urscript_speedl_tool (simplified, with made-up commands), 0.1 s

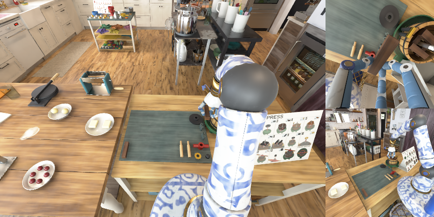R 247 568 480, -1 100 0, 99 1 -12, 15, tips 0 -23 146, 6 11 141, -5 11 142. Base. Camera 795, 0 74 68, 100 0 0

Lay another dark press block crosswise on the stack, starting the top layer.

speedl(in_tool([0.095, 0.208, -0.096, -0.03, 0.00, 0.08]), a=5)
rq_move(233)
set_thumb([0.000, 0.000, 0.000])
set_index([0.000, 0.000, 0.000])
set_middle([0.000, 0.000, 0.000])
set_base([0.000, 0.000, 0.00])
